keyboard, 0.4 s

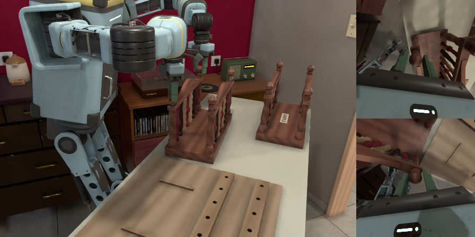R -13 355 949, 0 100 0, 25 0 -97, 37. L 103 357 1289, 0 100 0, 74 0 -67, 37. Base. Camera 585, 1 42 91, 100 -2 0

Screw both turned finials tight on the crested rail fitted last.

R> r1 q46 x37 L> a1 q46 x37
